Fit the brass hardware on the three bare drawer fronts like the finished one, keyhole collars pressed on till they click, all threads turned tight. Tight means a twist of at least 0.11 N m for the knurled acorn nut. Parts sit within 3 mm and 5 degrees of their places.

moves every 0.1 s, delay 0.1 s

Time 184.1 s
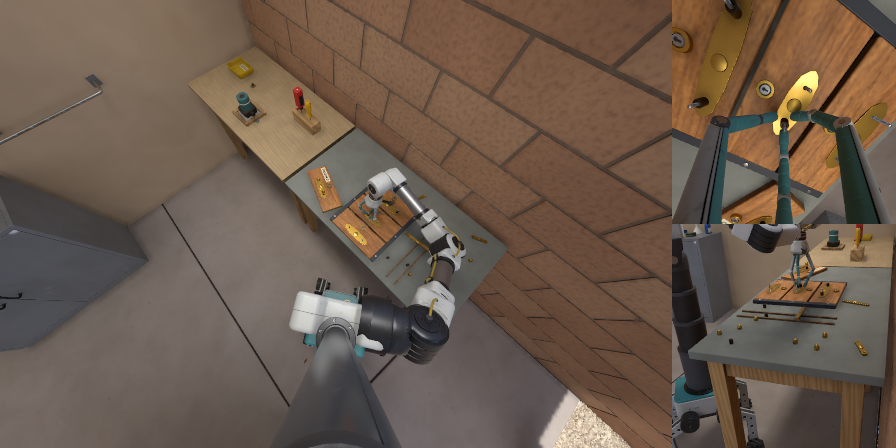C569 R544769367500600499428499431023t500482699i515509700m485509699e602699300

R509466474500491500500
R516468454500487499500
R523475436500484499500
R527487423500482500500
R530497417499481500500
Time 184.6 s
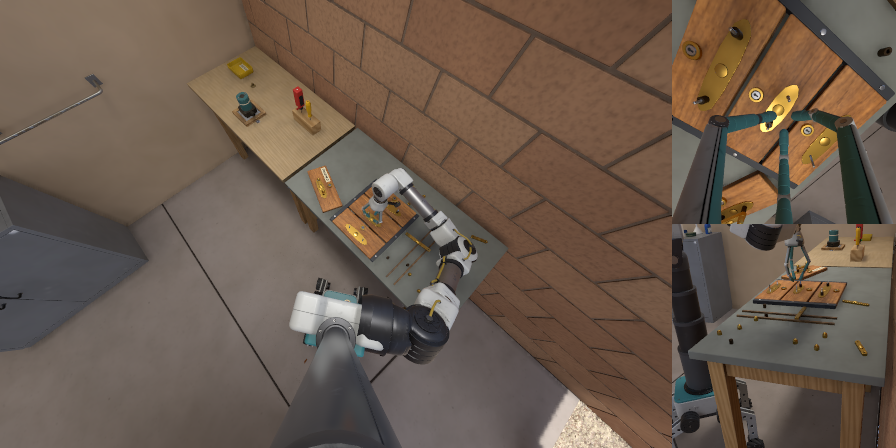C569 R549758353500600500439500421026t500480700i517510700m483509700e616695291

R530507415499481500500
R529513417499481500500
R526518424499483500500
R523519434499485500500
R517518448499488500500
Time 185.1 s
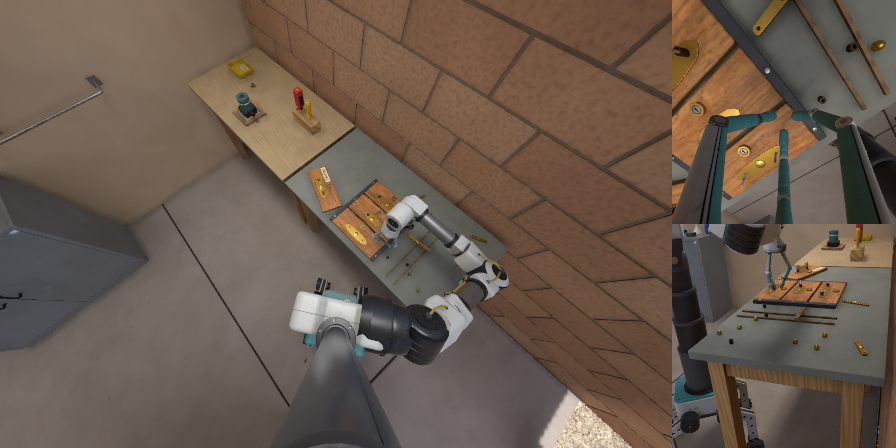C569 R560762324500600500460500408026t500480700i517510700m483509700e632692268

R512516461499491500500
R507513474499493500500
R504510485
R501506492
hold
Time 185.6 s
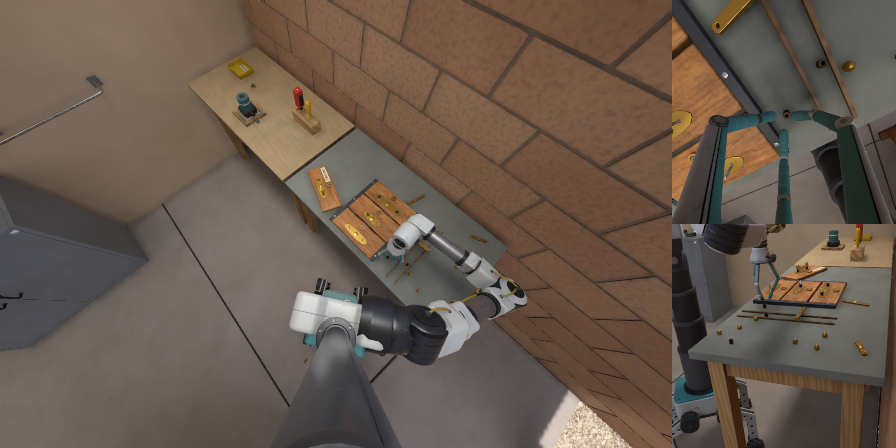C569 R565768311500600500470500405026t500480700i517510700m483509700e635690259

hold
hold
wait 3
R499503500
R500508500
R499513500
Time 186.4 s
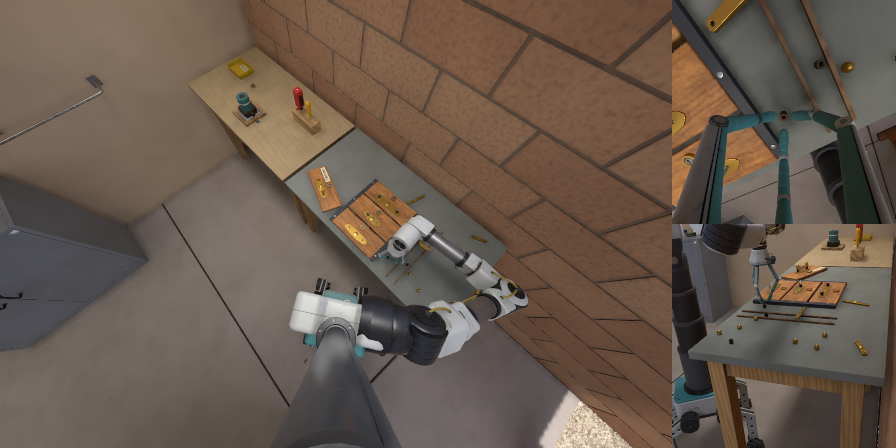C569 R565769311500600499470499404026t500480700i517510700m483509700e636690259

R499515500501500500500
R499514499
R499511499
R499508499
hold
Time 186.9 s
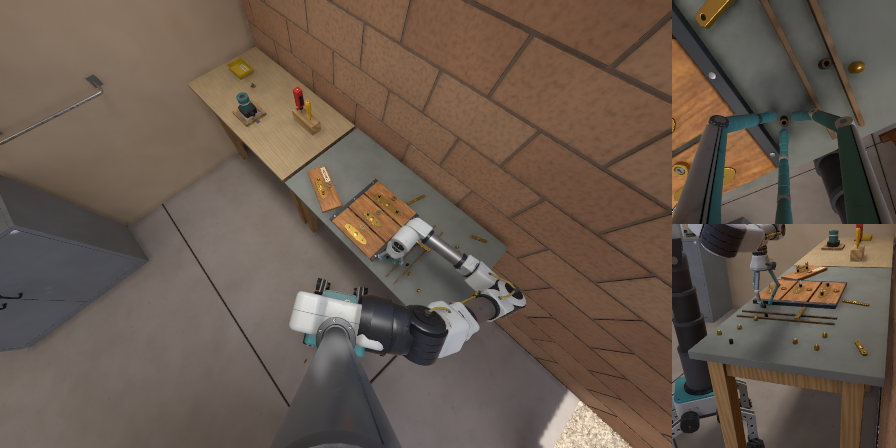C569 R565774311500600500470500404026t500480700i517510700m483509700e635691258

hold
hold
R499500499
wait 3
Rt500503500i497498500m503498500
Rt500505500i495497500m505497500
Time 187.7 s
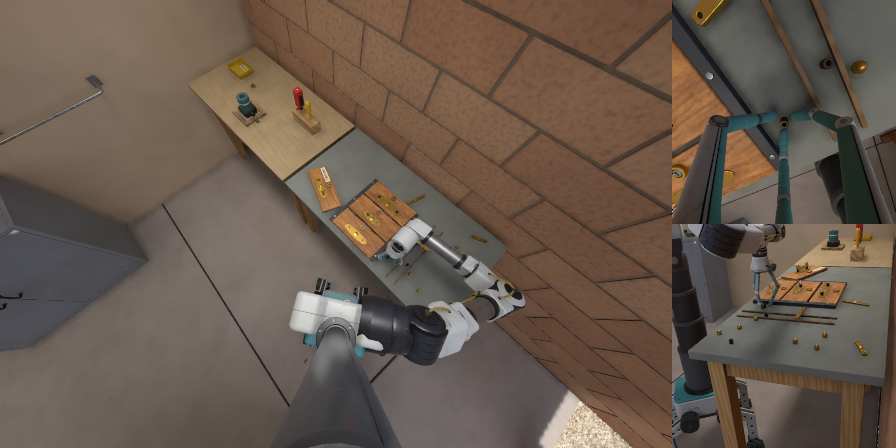C569 R565775311500600500470500404025t500481699i516510700m484509700e635692257

Rt500505500m505497500
Rt500505500i495497500m505497500
Rt500505500i495497500m505497500
Rt500505500i495497500m505497500
Rt500502499i497498498m504498498
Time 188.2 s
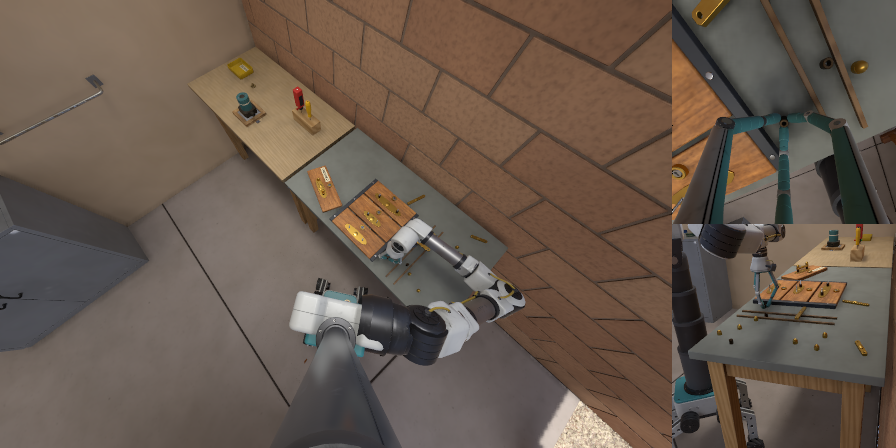C569 R565775311500600500470500404011t500488700i510506700m490505700e635692257

Rt500506498i491495496m509495496
Rt500510496i486492494m514493494
Rt500511496i485491494m514492494
Rm514493494
hold
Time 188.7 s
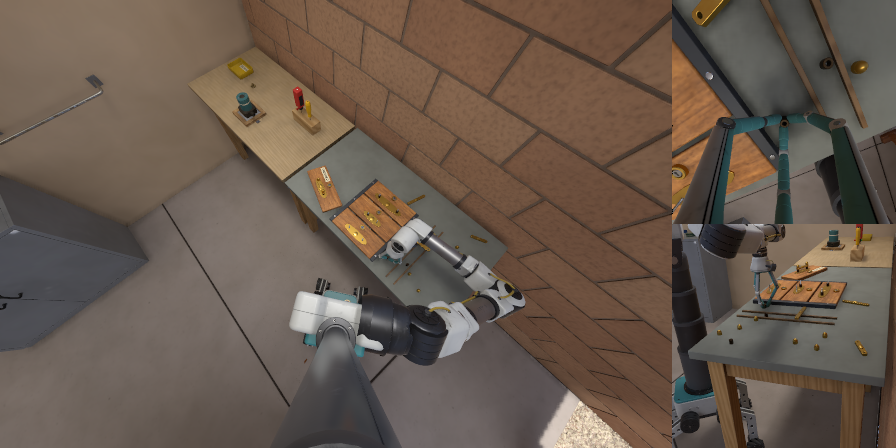C569 R565775311500600500470500404008t500490699i510506700m491504699e635692257

hold
R498491500500499500500
R498483503500498500500
R495475514500494500500
R492471528500489500500
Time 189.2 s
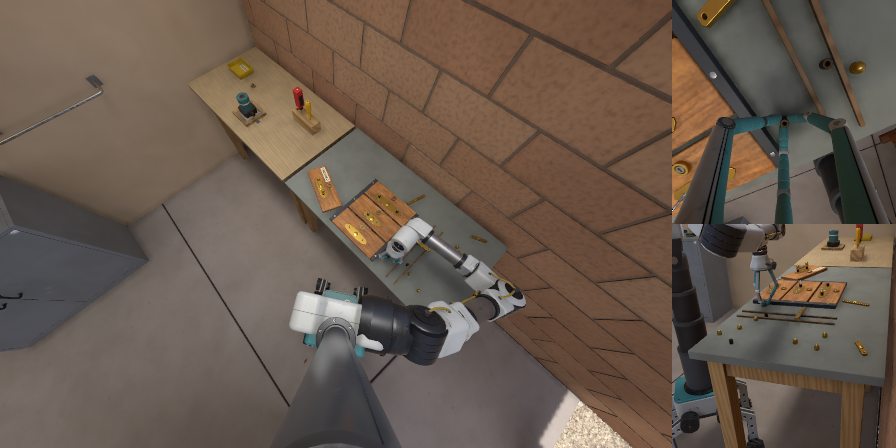C569 R565773311500600500471500404008t500490699i510506700m491504699e635691258

R487470547500483500500
R482471563500478500500
R480473574500475500500m515494494
R478477577500474500500
R480482573500476500500
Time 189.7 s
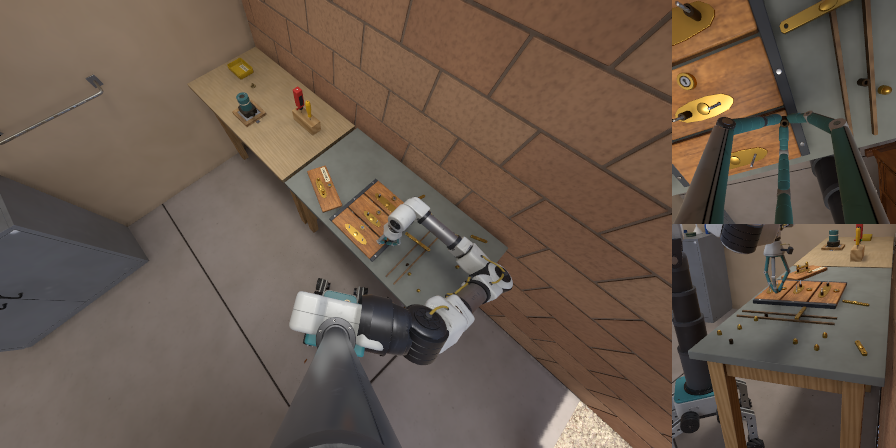C569 R559762334500600500499500400008t500490699i510506700m492505699e627692277

R482487565500479500500
R485492552501483499500
R489497540501487499500
R492501526501491500500
R495503515501495500500
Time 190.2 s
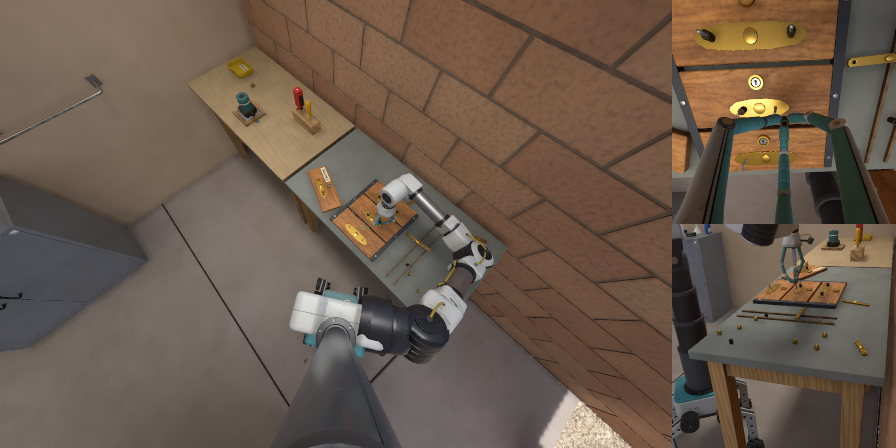C569 R554759354500600499521499402008t500490699i510506700m492505699e617691292

R497503507501497500500
hold
hold
hold
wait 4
Rt500509497m515495494
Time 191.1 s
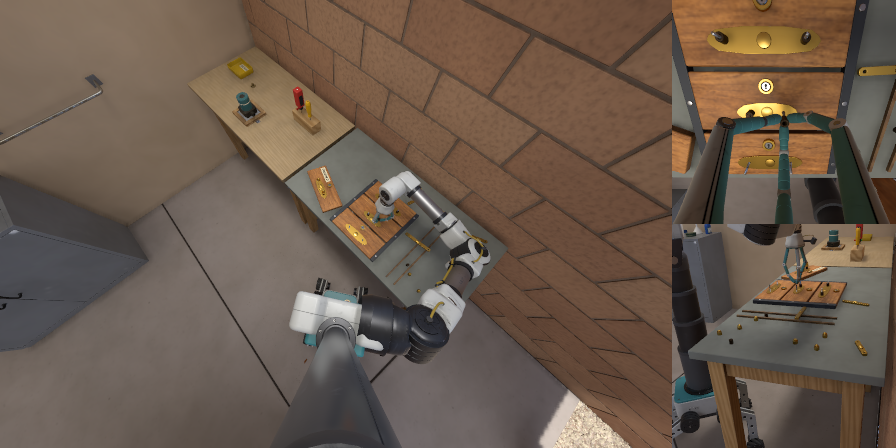C569 R554760356500600500524500403008t500490699i510506700m492505699e616691293

hold
hold
R498499499
R497499499
R496501499
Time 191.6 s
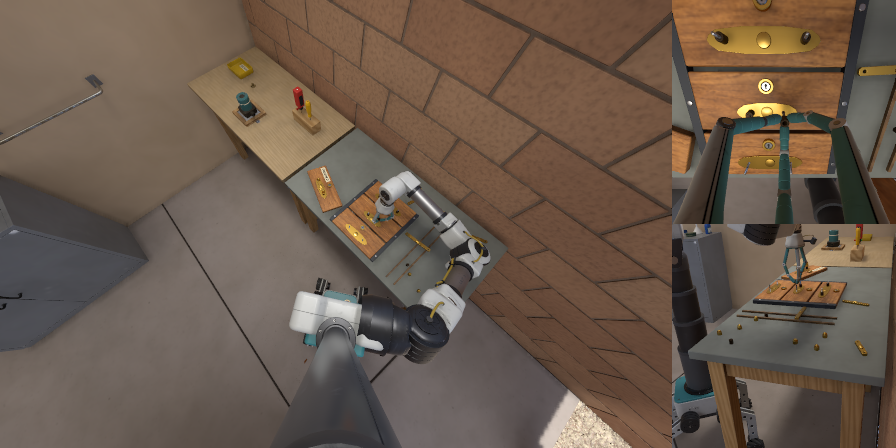C569 R554760356500600500524500403008t500490699i510506700m492505699e616691293

R497503499
R497506499
R498507499i484492493m514494495
R498507499
R499507499
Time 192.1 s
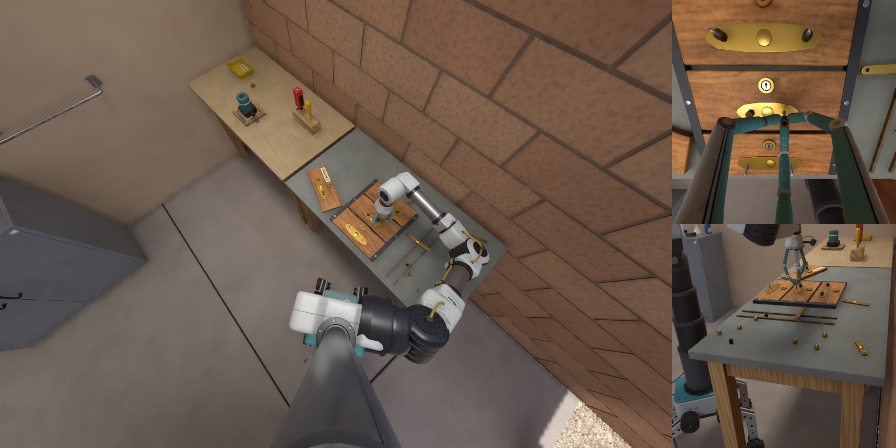C569 R553762356500600500524500403008t500490699i510506700m492505699e615692293

R499507499
R499507499
R499507499
R499507499
R499507499
